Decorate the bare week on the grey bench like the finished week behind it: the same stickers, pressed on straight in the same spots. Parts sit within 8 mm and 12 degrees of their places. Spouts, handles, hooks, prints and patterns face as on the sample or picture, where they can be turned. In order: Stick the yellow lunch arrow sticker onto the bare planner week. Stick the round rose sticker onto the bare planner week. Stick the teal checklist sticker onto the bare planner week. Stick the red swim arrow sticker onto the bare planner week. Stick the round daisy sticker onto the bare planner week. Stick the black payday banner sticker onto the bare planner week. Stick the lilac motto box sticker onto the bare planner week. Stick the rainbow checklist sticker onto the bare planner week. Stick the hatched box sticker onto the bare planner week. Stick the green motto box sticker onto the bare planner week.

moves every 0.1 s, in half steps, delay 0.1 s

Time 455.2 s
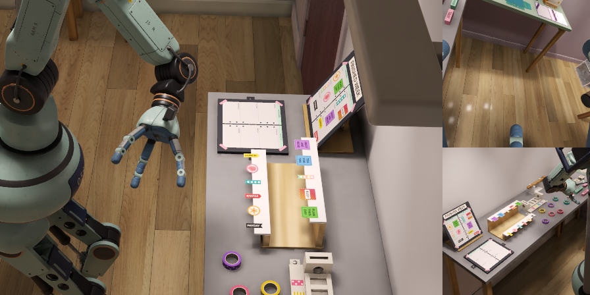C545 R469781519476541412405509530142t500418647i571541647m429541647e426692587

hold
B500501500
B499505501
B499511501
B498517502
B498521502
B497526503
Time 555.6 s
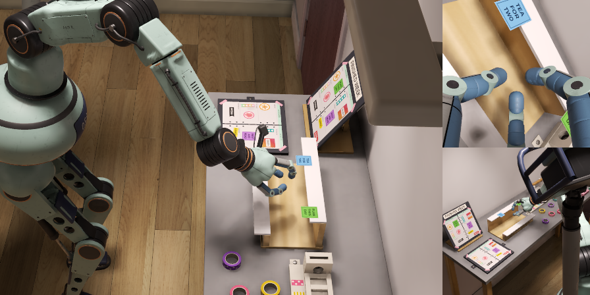C545 R551832564570566525548481414023t500480647i517510646m483510647e458736594

R505504417480522478500
R503506429480518483500
R502504442483514489500
R503502466491510492500
hold
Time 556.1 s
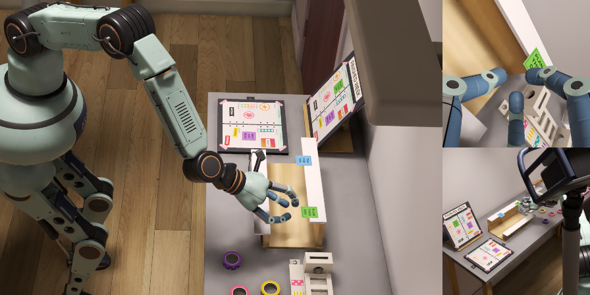C545 R552833541584555500527459413023t500480647i517510646m483510647e456741588

hold
hold
hold
R514502502500498497500
R530506502500498494500t500505500i496498500m504497500
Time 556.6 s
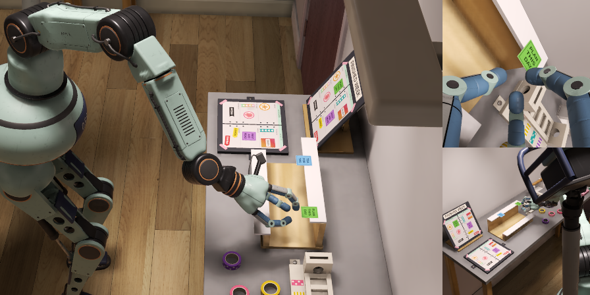C545 R553833541584554499525458413023t500480647i517510646m483510647e456741588

R533508502500500494500
R526504501t500505500i496498500m505497500
R516500500t500505500i496497500m505497500
R508500499t500505500i496497500m505497500
Rt500505500i496497500m505497500
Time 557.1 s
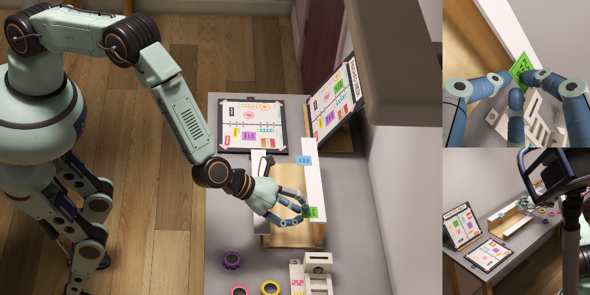C545 R559834541586551499525457413012t500486647i513508647m488507647e459746588

Rt500505500i496498500m505497500
Rt500505500i495498500m505497500
Rt500505500i499500500
Rt500503498i496497497m505498497
Ri495497496m505497496
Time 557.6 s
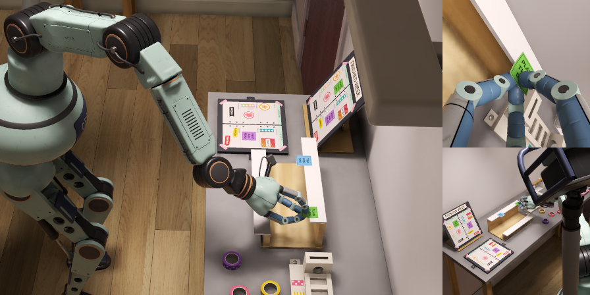C545 R560834541586551499525457413001t500492648i509506648m493504648e459746588

Rt500505497i493496497m507496496
Rt500505498
R499492502500500503500
R499478502500500506500
R492460506502500510500
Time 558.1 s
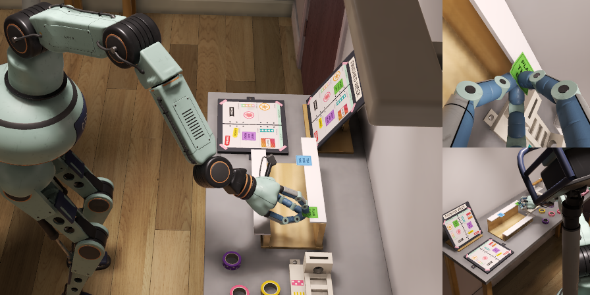C545 R560834541586552499525458413000t500493647i509505647m494504648e459746589

R484440515505502515500
R483442538509502521500
R487460571512500523500
R490480592512498523500
R494490603510498525500
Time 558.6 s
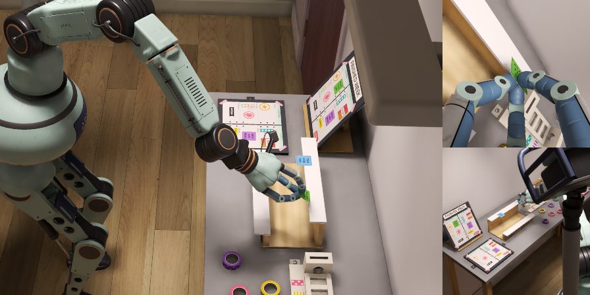C545 R556822550577564502530467410000t500493647i508505647m494504648e456732596

R496496604509498523500
R497498605506496524500
R496498604505496522500
R496498607503498521500
R496498604500498518500
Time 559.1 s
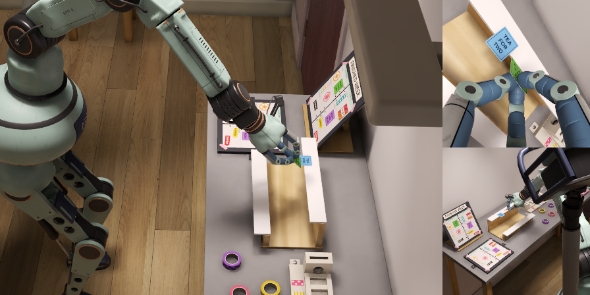C545 R555821578562578509537481409000t500493647i508505647m494504648e456722611

R496498604500498516500
R496502604500498516500
R494510605497498516500
R495520601495498515500
R495532598495498515500
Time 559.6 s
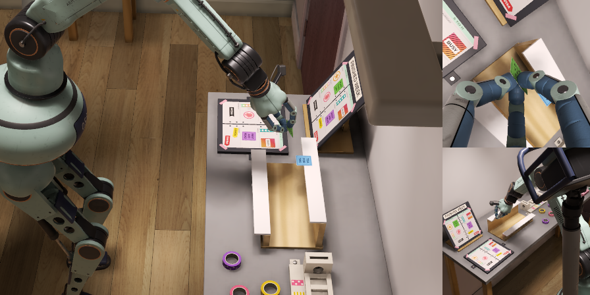C545 R553822607549587509541486410000t500493647i508505647m494504648e457716625

R495544595494498513500
R495554593494498510500
R493558589494498510500
R493558586494498510500
R493556586494498508500
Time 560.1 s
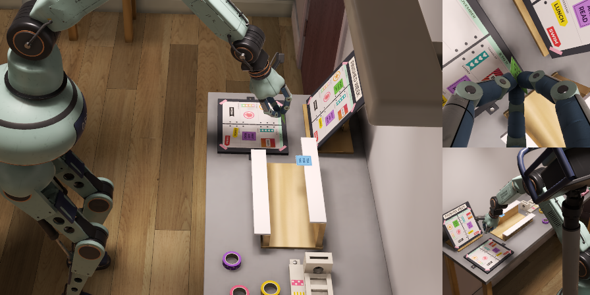C545 R551834633538592504545485412000t500493647i508505647m494504648e462720637

R493556586495498506500
R490550570497498510500
R486542541497498521500
R483532517498498530500
R483526504499500536500
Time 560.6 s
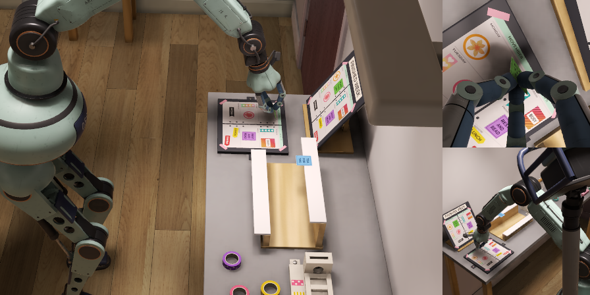C545 R548850652524597500549488413000t500493647i508505647m494504648e470731648

R486524501500500537500
R490522499500500534500
R493514499501500524500
R497506500501500511500
hold
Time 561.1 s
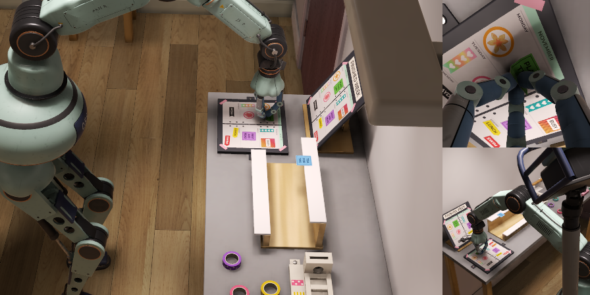C545 R544854653498600500550501414000t500493647i508505647m494504648e476741648

hold
R501502498499498504500
R503504497500496513500
R505510497500496518500
R507514498499496523500t500503499i495497498m505497498
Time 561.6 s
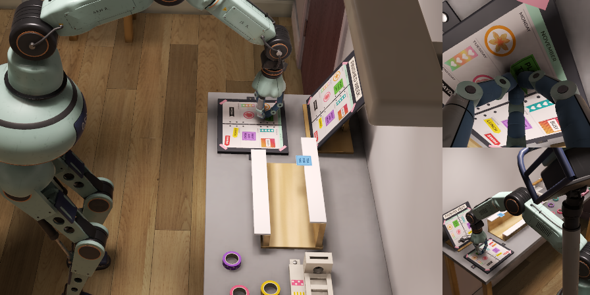C545 R544855652492600500552504414000t500493647i508505647m494504648e477744648

R503512500499496523500t500502499i499500500m502499499
R500512500499496517500t500500499i502502501m500501500
R497512500498496512500t500497500i504503501m498503500
R497512500499496507500t500500499i502502501m500501500
R496510499499494504500t500498500i504503502m498503500
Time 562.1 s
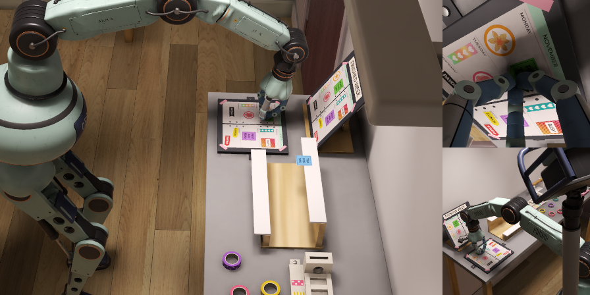C545 R545856652476597499554512417001t500491647i508504645m493503647e482759649

R496510499500492503500t500496500i506504502m496504500
R496510499500494500500i507505502
R496508499501494498500t500494501i510506503m494505501
R496506499501492498500t500493502i510507504m495505501
R496506499500492497500i510507505m495504501
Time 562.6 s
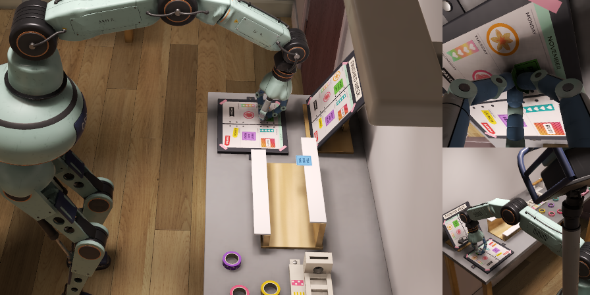C545 R544856652476597498559513420007t500487646i510505644m490505646e482758649

R498508499500494497500t500499500i510507505m497503500
R498508499501494498500t500498499i513509505m497503500
R497506497500492500500i514510506m498502500
R497506497498490499500t500496500i518512506m496502500
R494508498500490497500i518513506m497501500
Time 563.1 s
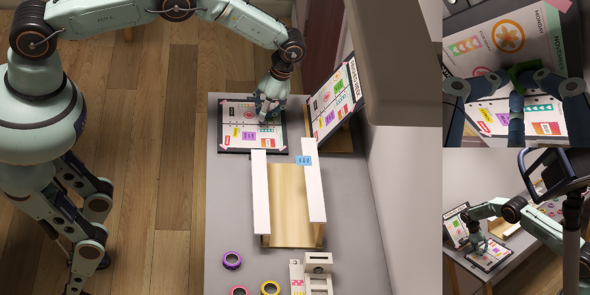C545 R544856652477597496564512424015t500483646i512506644m485509647e481756649

R493508496501492496500t500495500i521515505m496502500
R493508496501496496500i522515505
R494508498501500496500t500498500i521515505
Ri520514505
R498510499i519513506
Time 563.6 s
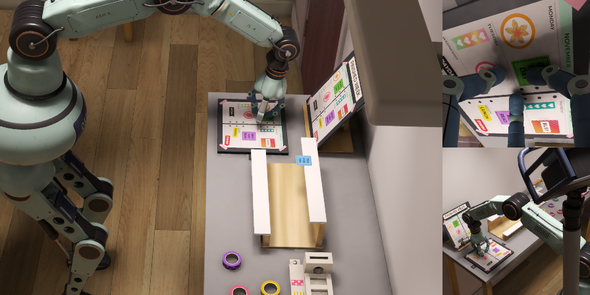C545 R542855651482598496568510428028t500478646i519511644m481511647e479750649

hold
hold
R498490496500500500500
R495470490497500497500t500493500i523515504m494503500
R487460476492502485500t500489500i522514501m491505500
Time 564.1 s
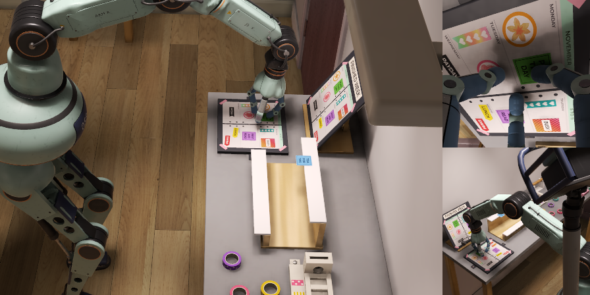C545 R542854651483598496568509428035t500478647i527516648m480512647e479748649

R476458461489504472500t500491500i499498498
R469458453490504468500i488491498
R469462453492504467500i486490498
R471464454496502465500i491494498
R469464453499502465500
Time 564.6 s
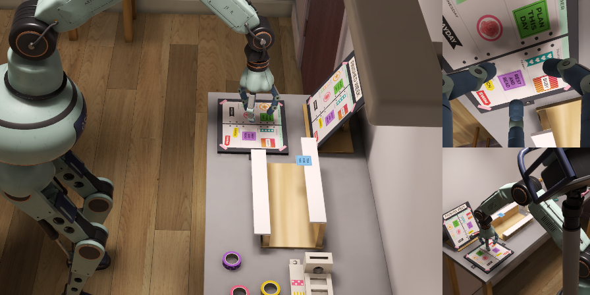C545 R536843639509599488565485425052t500467647i532518648m472516647e463721644

R471464451501504464500
R472466453504504464500
R471466454507504467500
R471466454509504468500
R474468454510506467500
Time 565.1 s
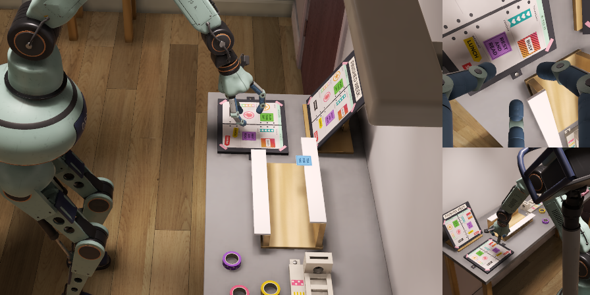C545 R528833626541591490554467422050t500467647i529517646m472516647e448707638

R474470454513506466500
R474468454514506468500
R475470455516508472500
R478474461515508473500
R483480470513506479500
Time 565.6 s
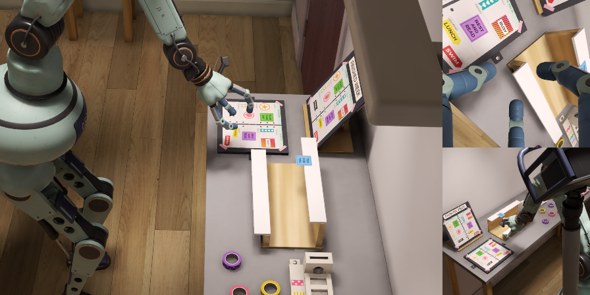C545 R522824614565576497538464415050t500467647i529516646m471517647e440701631

R490488484508502488500
hold
hold
hold
hold
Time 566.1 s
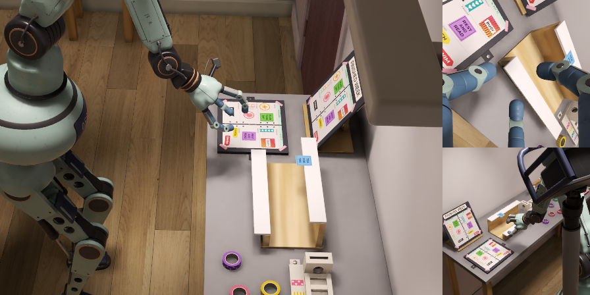C545 R520822611571570499534465413050t500467647i529516646m471517647e439701629

hold
hold
hold
hold
hold
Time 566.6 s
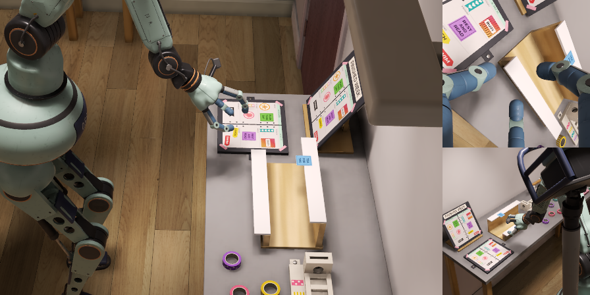C545 R520822611571570499534465413050t500467647i529516646m471517647e439701629

hold
hold
hold
hold
hold
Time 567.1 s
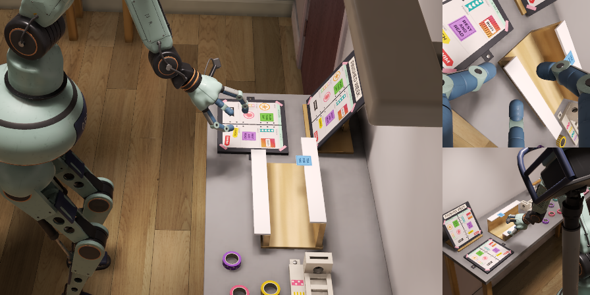C545 R520822611571570499534465413050t500467647i529516646m471517647e439701629

done
